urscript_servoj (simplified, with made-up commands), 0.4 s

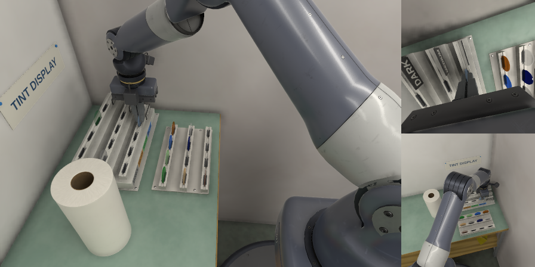R joints 40 64 58 0 58 -129, 508 -373 58, 0 0 -100, -100 1 0, 2. Torso joints 486. Base. Camera 317 182 563, 2 -71 -71, -100 -6 3
servoj([0.6959, 1.1189, 1.0091, 0.0010, 1.0198, -2.2551])
rq_move(251)
set_torso([0.486])
set_base([0.000, 0.000, 0.0000])

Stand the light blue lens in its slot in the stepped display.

servoj([0.6960, 1.1214, 1.0089, 0.0012, 1.0188, -2.2557])
rq_move(223)
set_base([0.000, 0.000, 0.0004])
